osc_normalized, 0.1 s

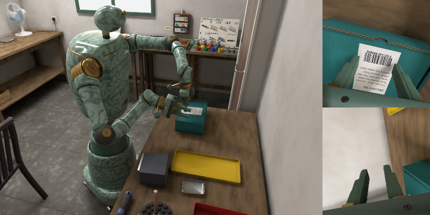R 556 -172 166, 97 -1 -26, -26 -1 -97, 27. L 529 -4 99, 12 -1 -99, 0 100 -1, 60. Base. Camera 664 -1121 794, -21 82 -53, 97 24 0

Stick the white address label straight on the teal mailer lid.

[0.000, 0.000, 0.000, 0.000, 0.000, 0.000, 0.06, 0.022, 0.105, 0.094, -0.049, 0.005, 0.000, -0.14, 0.000, 0.000, 0.000]
